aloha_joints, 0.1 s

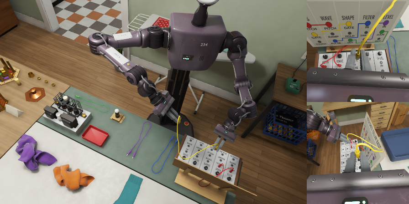R joints 98 74 -98 123 -31 11 -93, 494 -103 437, 43 74 -52, 86 -51 -1, 10. L joints 15 25 -11 106 -63 -46 -125, 553 132 253, 59 -38 -71, -55 -84 0, 11. Torso joints 890. Base. Camera 1021 -272 1277, -59 5 -80, 0 100 7
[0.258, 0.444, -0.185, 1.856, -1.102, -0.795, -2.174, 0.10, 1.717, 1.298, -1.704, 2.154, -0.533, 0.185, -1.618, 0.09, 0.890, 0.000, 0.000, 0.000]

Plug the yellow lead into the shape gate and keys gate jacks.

[0.228, 0.516, -0.085, 1.820, -1.108, -0.718, -2.189, 0.00, 1.626, 1.158, -1.760, 2.124, -0.438, 0.015, -1.621, 0.00, 0.890, 0.000, 0.000, 0.000]
